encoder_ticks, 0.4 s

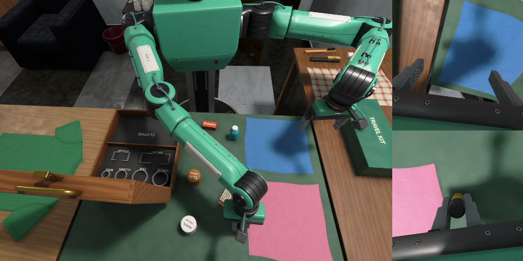R joints 87 -14 -96 28 -99 75 -128, 798 93 41, 26 -4 -96, -13 -99 1, 21. L joints 89 70 -78 112 94 -100 42, 512 395 152, -1 0 -100, 0 -100 0, 110. Torso joints 518. Base. Camera 908 -3 767, -56 -3 -83, 3 100 -6
3040,1885,951,2363,925,2905,587,21,3058,2848,1156,3319,3113,910,2521,110,518,0,0,2048

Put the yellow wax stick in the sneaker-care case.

3107,1980,964,2537,938,2966,675,16,3058,2848,1156,3320,3114,909,2522,110,518,0,0,2048
